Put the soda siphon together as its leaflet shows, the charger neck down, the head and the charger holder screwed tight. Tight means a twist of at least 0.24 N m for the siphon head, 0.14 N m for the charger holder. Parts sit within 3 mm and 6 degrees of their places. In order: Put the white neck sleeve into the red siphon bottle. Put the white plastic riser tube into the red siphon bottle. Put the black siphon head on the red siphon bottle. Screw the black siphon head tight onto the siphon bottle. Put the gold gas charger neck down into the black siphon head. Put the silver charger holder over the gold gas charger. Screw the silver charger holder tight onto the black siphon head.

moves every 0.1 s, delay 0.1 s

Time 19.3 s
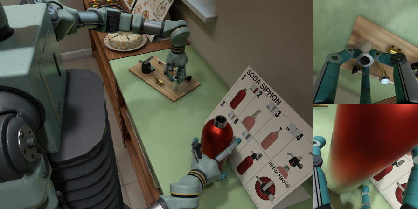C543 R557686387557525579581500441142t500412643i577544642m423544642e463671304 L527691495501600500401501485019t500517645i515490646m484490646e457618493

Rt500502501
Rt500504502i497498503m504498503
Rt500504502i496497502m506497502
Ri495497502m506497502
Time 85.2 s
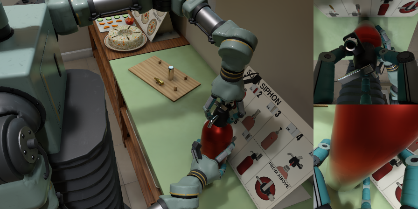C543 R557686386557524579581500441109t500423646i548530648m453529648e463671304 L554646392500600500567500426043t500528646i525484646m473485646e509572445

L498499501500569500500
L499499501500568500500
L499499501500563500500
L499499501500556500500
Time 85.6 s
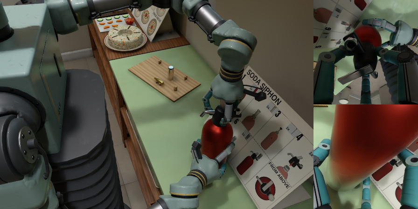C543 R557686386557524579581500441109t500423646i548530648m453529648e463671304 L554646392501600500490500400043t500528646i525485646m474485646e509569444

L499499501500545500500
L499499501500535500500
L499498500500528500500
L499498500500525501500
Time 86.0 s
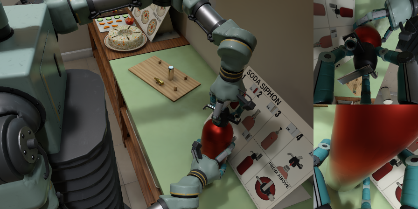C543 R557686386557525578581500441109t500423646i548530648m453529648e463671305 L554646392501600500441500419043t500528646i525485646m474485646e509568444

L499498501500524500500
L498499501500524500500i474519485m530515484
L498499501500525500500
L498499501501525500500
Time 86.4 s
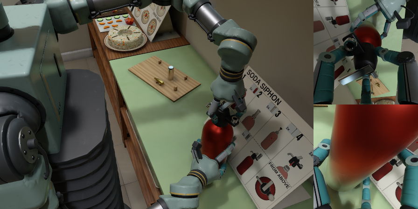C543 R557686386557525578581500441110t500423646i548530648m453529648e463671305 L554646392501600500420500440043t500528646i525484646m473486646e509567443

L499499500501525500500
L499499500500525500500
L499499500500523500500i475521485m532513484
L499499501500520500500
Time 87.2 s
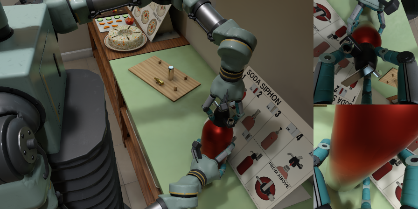C543 R557686386558525578580500440110t500422646i548529648m453529648e462671305 L554646392500600500403500478043t500528646i522481645m471488646e509566443

Li479528484m535507483
Lt500482492i481520488m527509488
L499498500t500494498i494507498m510502498
L499497500t500501500i501500500m499500500
L499494500t500502500i502499500m498498500
L499490500t500503500i502499500m497498500
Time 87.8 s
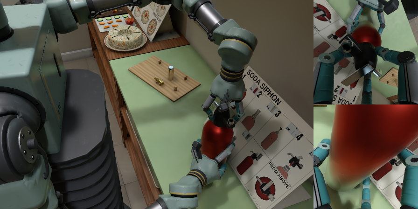C543 R558686386558524578580500441110t500422646i548529648m453529648e462671305 L554646392500600500402500478046t500530646i524479646m471489646e509566443

L498480500t500503500i503499500m496497500
L498470500t500501500i500507500m505498501
L499461502500498499500t500494499i496509499m509500499
L501456506501493496500t500484495i484515493m521508493
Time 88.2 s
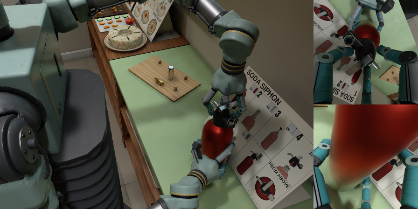C543 R558686386557524578581500441110t500423646i548530648m453529648e463671304 L554639392500600500402500479049t500533646i526481646m470486646e508563443

L506460520502484488500t500476490i473517485m528514485e487478518
L511467535502475480500t500502502i504499502m497498502
L511477548500471474500t500511505
L510483555499470472500
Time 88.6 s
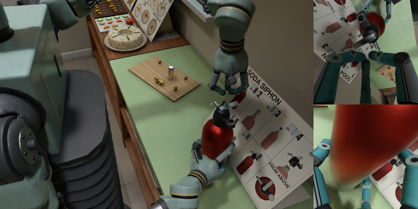C543 R557686386557524579581500441110t500423646i548530648m453529648e463671304 L558626400516599504410516459016t500519643i513493641m487492641e504554449

L505491558496471472500
L501497559494472473500
L496503560492474474500
L492507561490475477500
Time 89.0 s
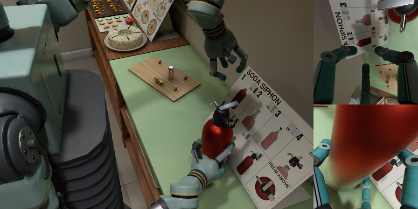C543 R557686386557524579581500441110t500423646i548530648m453529648e463671304 L561623421546588510439539431041t500529647i525486647m475486647e493553467

L488513561488476481500
L484517561486477484500
L481521559485477489500
L478524558485478493500
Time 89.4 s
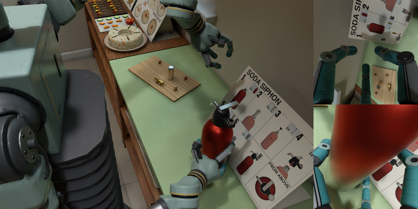C543 R557686386557524579581500441110t500423646i548530648m453529648e463671304 L557628443561578513471538412042t500529647i525486647m475486647e479562485

L475527556484479498500
L472530555484480502500
L470532553484480505500
L469534550485480508500
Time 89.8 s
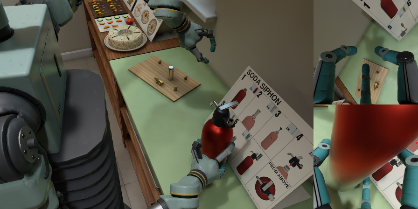C543 R557686387557524579581500441110t500423646i548530648m453529648e463671304 L549638464559579514496520402042t500529647i525486647m475486647e463573498

L467536547485480511500
L466537545486480513500
L465538543487481514500
L464540541488481515500
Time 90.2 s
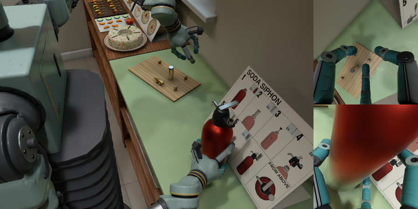C543 R557686387557524579581500441110t500423646i548530648m453529648e463671304 L537652481545589511519503402042t500529647i525486647m475486647e450580504

L464542539489481516500
L463543537490480516500e497509501
L463544535491480517500
L463545532493480516500
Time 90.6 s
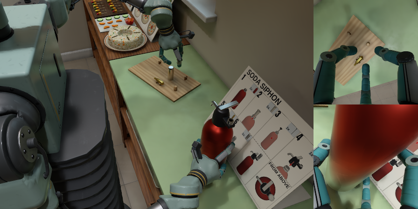C543 R557686387557524579581500441110t500423646i548530648m453529648e463671304 L524668495525597507542495409042t500529647i525486647m475486647e445584505

L467544527494481515500
L471540522496483513500
L479532515497486509500
L486524508499490505500
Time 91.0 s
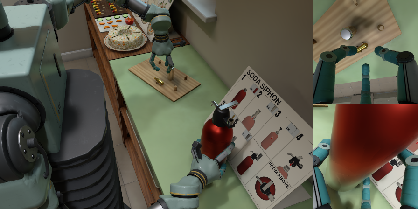C543 R557686387557524579581500441110t500423646i548530648m453529648e463671304 L512683504506600503562498421042t500529647i525486647m475486647e446588504

L493513503500494502500
hold
hold
hold
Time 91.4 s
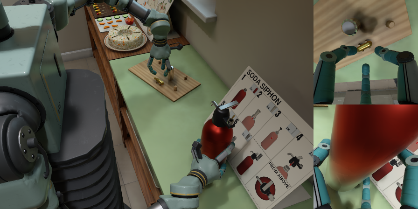C543 R557686387557524579581500441110t500423646i548530648m453529648e463671304 L510688506503600503567500426042t500529647i525486647m475486647e448591504

hold
hold
L500499498
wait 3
L499507498
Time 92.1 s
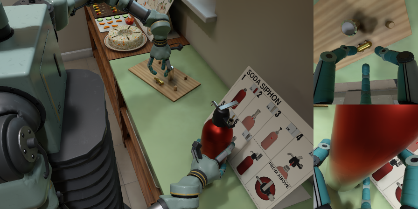C543 R557686387557524579581500441110t500423646i548530648m453529648e463671304 L510689506503600503567500426042t500529647i525486647m475486647e448591504

L499516498500499500500
L499525498
L500527499
L499523499
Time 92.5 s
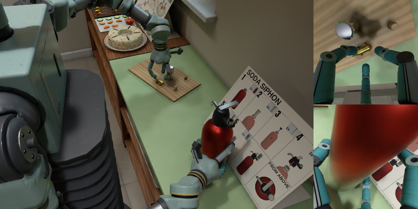C543 R557686387557524579581500441110t500423646i548530648m453529648e463671304 L510695506503600502568500427042t500529647i525486647m475486647e450594503

L499517499
L499513499
L499510499
L499506498
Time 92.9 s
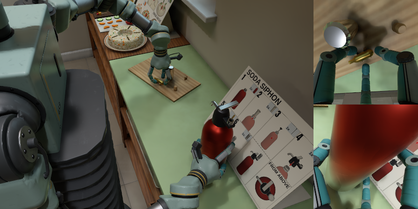C543 R557686387557524579581500441110t500423646i548530648m453529648e463671304 L510702506503600502568500427042t500529647i525486647m475486647e453598501

L499502499
hold
Lt500495500i496502500m504502500
Lt500494500i495502500
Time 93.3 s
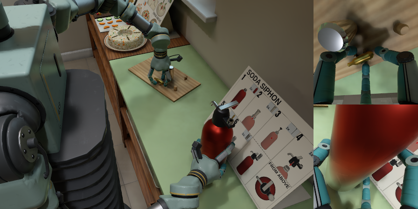C543 R557686387557524579581500441110t500423646i548530648m453529648e463671304 L510704506503600503568500427041t500529647i525486647m475486647e453600501

Lt500494500i495502500m504502500
Lt500494500i495502500m504502500
Lt500494500i495503500m504502500
Lt500494500i495503500m504502500
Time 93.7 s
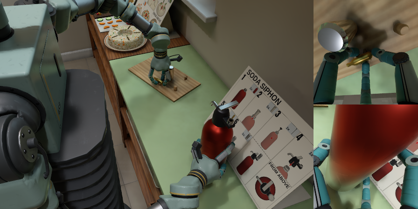C543 R557686387557524579581500441110t500423646i548530648m453529648e463671304 L510704506503600503568500427029t500521647i519489647m480488647e453600501

Lt500494500i495503500m504503500
Lt500494500i495503500m504503500
Lt500494500i495503500m504503500
Lt500498499i497502499m503501499
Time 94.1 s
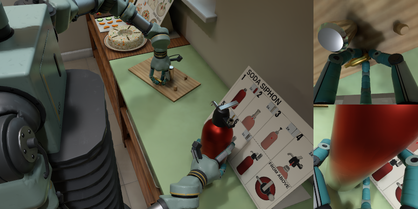C543 R557686387557524579581500441110t500423646i548530648m453529648e463671304 L510704506503600503568500427018t500515647i515491647m483491647e453600501

Lt500496497i493504496m507503496
Lt500494496i489506493m512505494
Lt500493496i488505493m512505494
hold
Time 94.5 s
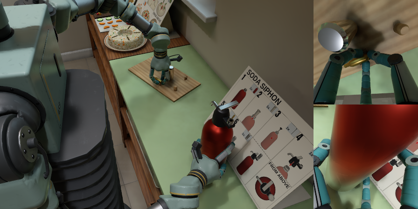C543 R557686387557524579581500441110t500423646i548530648m453529648e463671304 L510704506503600503568500427014t500512646i514493646m484492646e453600501

hold
L499489499
L499480497499500500500
L501472492497502500500
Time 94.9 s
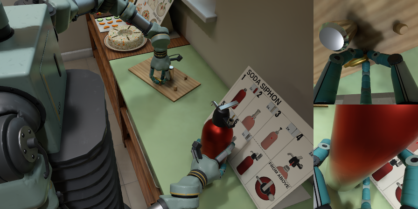C543 R557686387557524579581500441110t500423646i548530648m453529648e463671304 L510702506503600502568500427013t500512645i513493646m484492646e453599501

L504469484493504501500
L508464473487506501500
L512459463481508501500
L514455456478510500500t500495498i488503494m512504494
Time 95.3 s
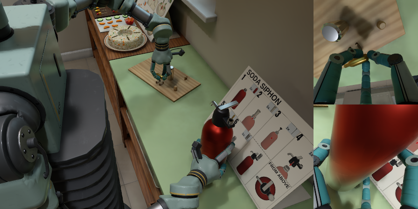C543 R557686387557524579581500441110t500423646i548530648m453529648e463671304 L512691499502600492564492424013t500512645i513493646m484492646e451595502

L515453453477511499500
L516453451476511498500
L517454450476510498500e515492495
L518455450477510497500
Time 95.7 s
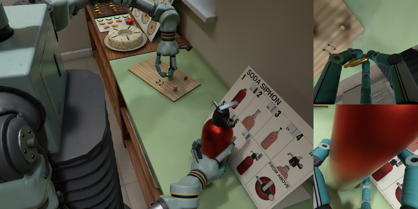C543 R557686387557524579581500441110t500423646i548530648m453529648e463671304 L518675483501594465554470421014t500512646i513492646m485492646e452591503

L518455450477510497500
L518456449477510496500
L518457448477509496500
L519457448478509495500
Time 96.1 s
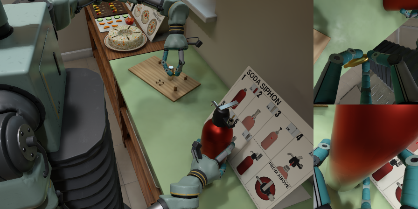C543 R557686387557524579581500441110t500423646i548530648m453529648e463670304 L524660464498580440543447427013t500512646i513492646m485492646e457589501

L520458448479508495500
L520459447479508494500
L520460446479508494500
L521461445480508493500t500496498i487503494m513504494
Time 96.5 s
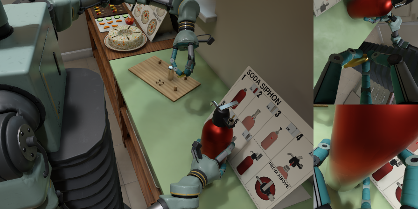C543 R557686387557524579581500441110t500423646i548530648m453529648e463670304 L532645446496562422532427440013t500512646i513492646m485492646e464591497

L522461445480507493500e530508481
L522462445480507493500e532508478
L523464444481506493500
L524465444481506493500
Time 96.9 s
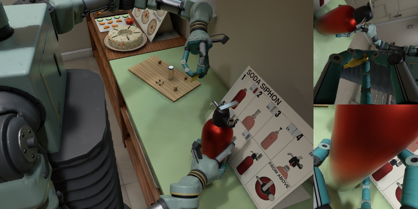C543 R557686387557525579581500441110t500423646i548530648m453529648e463671304 L540632426492542410520412457014t500512645i513492646m485491646e474593491

L525468443482505493500
L526471443481504493500
L527474442481503492500
L528480442480502492500
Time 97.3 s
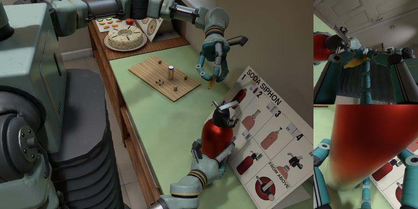C543 R557686387557525579581500441110t500423646i548530648m453529648e463671304 L549620407489522403510403477014t500512645i513492646m485491646e486598481

L528486443481502492500t500497499i487503494m513503494
L526499449485501494500
L523510457491500496500
L515518472
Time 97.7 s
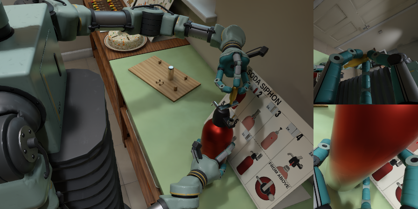C543 R557686387557524579581500441110t500423646i548530648m453529648e463671304 L560616388487502401501400498014t500512646i513492646m485491646e497605464

L507519485498499499500
L501512495
L499505498
L498500499t500498499i487502494
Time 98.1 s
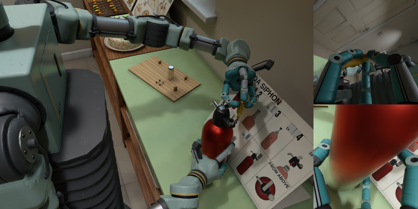C543 R557686386557524579581500441110t500423646i548530648m453529648e463671304 L563622382488500401500400500014t500512646i513492646m485491646e501610454

hold
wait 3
L497498500
hold
L497498500
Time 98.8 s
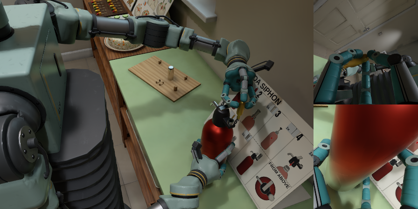C543 R557686386557524579581500441110t500423646i548530648m453529648e463671304 L563623382488500401500400500014t500512646i513492646m485491646e501610454

hold
hold
L493500500m514503494
L488502501e496501509
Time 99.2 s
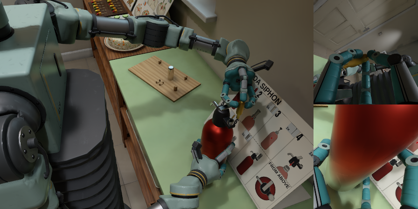C543 R557686386557524579581500441110t500423646i548530648m453529648e463671304 L563623382488500401500400500014t500512646i513492646m485491646e501610455

L486504502500500501500
L488505502
L492505501
L496505499
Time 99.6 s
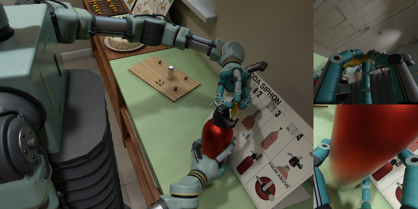C543 R557686386557524579581500441110t500423646i548530648m453529648e463671304 L559625383488500401501400500014t500512646i513492646m485491646e499611459

L498505499
L498506499
L498506499
L498505499
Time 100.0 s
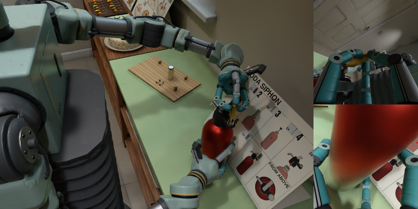C543 R557686386557524579581500441110t500423646i548530648m453529648e463671304 L559627383488500401501400500014t500512646i513492646m485491646e498612459

L498503499
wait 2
Lt500498499
hold
Lt500499499i490502495m510503495
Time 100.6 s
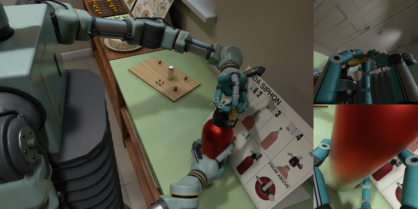C543 R557686386557524579581500441110t500423646i548530648m453529648e463671304 L559629383488499401501400500014t500512646i513492646m485491646e498613458

L498498499t500499500i496501499m504501499
Lt500501500i501499500m499500500
L498497499t500502500i502498500m498499500
Lt500503500i503498500m497498500
L498496499t500504500i503497500m497497500
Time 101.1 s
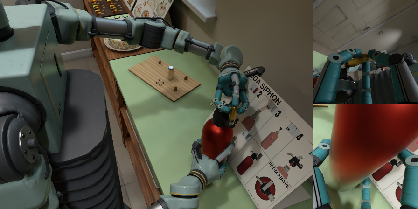C543 R557686386557524579581500441110t500423646i548530648m453529648e463671304 L559628383488500401501400500018t500514646i516491646m483491646e498613458

L498496500t500512500i508495500m492495500
L499494504i506496500m495497500
L499492508
L500489512i502499500
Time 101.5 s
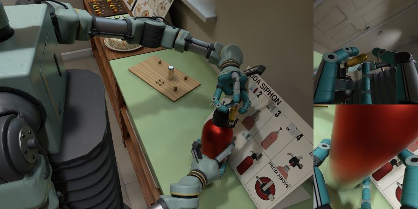C543 R557686386557524579581500441110t500423646i548530648m453529648e463671304 L559627384488500401501400500035t500525646i522487646m477487646e498613458

L500488514501500500500t500504500i503498500m498499500
L500488515502500499500t500503501
L501488514505500498500
L503489513511500494500
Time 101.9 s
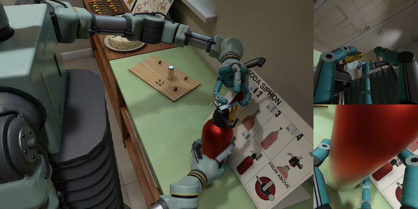C543 R557686386557524579581500441110t500423646i548530648m453529648e463671304 L560624389488501401500400499041t500529646i525485647m475486646e498610461

L506490514517500490500
L510491517524499485500
L512493521529498481500
L513495525533497479500
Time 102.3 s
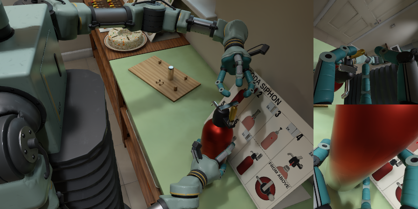C543 R557686386557524579581500441110t500423646i548530648m453529648e463671304 L563622395491524403487403477042t500529647i525485647m475485646e499601464

L512497529534496477500
L511499531534495477500
L509502533533494477500
L507505535533493477500
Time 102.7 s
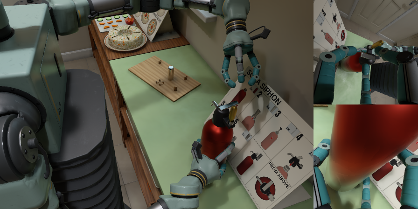C543 R557686386557524579581500441110t500423646i548530648m453529648e463671304 L568623406507561421466427441042t500529647i525485647m475485646e496586471

L505508538533492477500e481467521
L502510543532491479500
L499513547530489480500
L495516551526488483500
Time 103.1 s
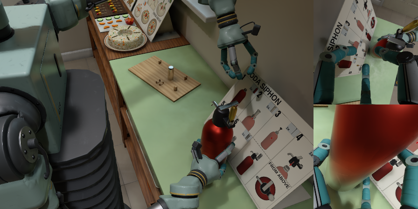C543 R557686386557524579581500441110t500423646i548530648m453529648e463671304 L571627421533581452459466415042t500529647i525485647m475485646e489575479

L491520555523488487500
L487523559519488493500
L483526561516488498500
L480527561511488503500
